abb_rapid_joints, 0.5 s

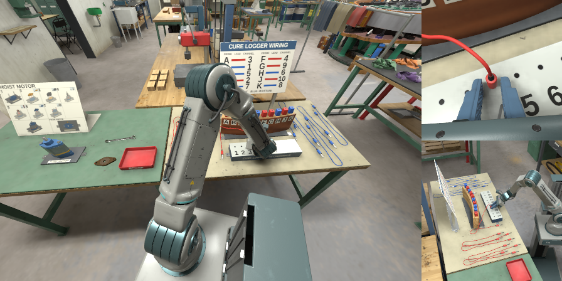R joints 95 37 -35 122 112 44 -132, -168 -508 66, 3 -70 -71, -100 -4 -1, 22. Torso joints 528. Base. Head -77 47. Camera -59 71 680, 15 -66 -73, -97 -22 0
MoveAbsJ [95.3,37.0,-34.6,121.6,112.5,43.9,-131.7], vmax, fine, tool0;
g_MoveTo 22.0;
Set_torso [528.5];
Set_base [0.0,0.0,0.0];
Set_head [-77.0,47.0];

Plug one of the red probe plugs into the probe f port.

MoveAbsJ [96.7,30.1,-37.5,122.3,87.1,48.3,-117.2], vmax, fine, tool0;
